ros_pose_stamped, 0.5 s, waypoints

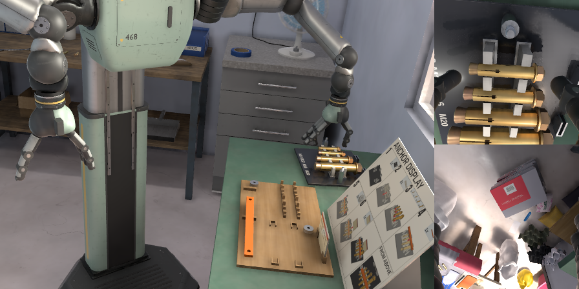R 381 -358 248, 0 0 -100, 0 100 0, 126, tips 0 -75 145, 23 74 147, 0 74 147, -23 74 147. L 323 639 72, 1 1 -100, 54 84 1, 87, tips 0 53 145, 23 -93 137, 0 -51 146, -23 -95 136. Camera 1330 -633 788, -72 54 -44, 57 82 8
right_pose: {position: {x: 0.3810, y: -0.3583, z: 0.2485}, orientation: {x: 0.000, y: -1.000, z: 0.000, w: 0.001}}
right_gripper: {position: 0.1261}
right_thumb: {thumb_x: 0.0000, thumb_y: -0.0753, thumb_z: 0.1451}
right_index: {index_x: 0.0230, index_y: 0.0736, index_z: 0.1467}
right_middle: {middle_x: 0.0000, middle_y: 0.0736, middle_z: 0.1467}
right_ring: {ring_x: -0.0230, ring_y: 0.0736, ring_z: 0.1467}
left_pose: {position: {x: 0.3229, y: 0.6386, z: 0.0721}, orientation: {x: 0.281, y: 0.960, z: 0.004, w: 0.005}}
left_gripper: {position: 0.0867}
left_thumb: {thumb_x: 0.0000, thumb_y: 0.0529, thumb_z: 0.1452}
left_index: {index_x: 0.0230, index_y: -0.0929, index_z: 0.1373}
left_middle: {middle_x: 0.0000, middle_y: -0.0515, middle_z: 0.1464}
left_ring: {ring_x: -0.0230, ring_y: -0.0947, ring_z: 0.1359}

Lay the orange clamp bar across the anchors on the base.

right_pose: {position: {x: 0.3812, y: -0.3581, z: 0.2485}, orientation: {x: 0.000, y: -1.000, z: 0.000, w: 0.001}}
left_pose: {position: {x: 0.3274, y: 0.6273, z: 0.0821}, orientation: {x: 0.285, y: 0.959, z: 0.003, w: 0.004}}
left_gripper: {position: 0.0744}
left_thumb: {thumb_x: 0.0000, thumb_y: 0.0472, thumb_z: 0.1451}
left_index: {index_x: 0.0230, index_y: -0.1028, index_z: 0.1289}
left_middle: {middle_x: 0.0000, middle_y: -0.0423, middle_z: 0.1464}
left_ring: {ring_x: -0.0230, ring_y: -0.1025, ring_z: 0.1286}
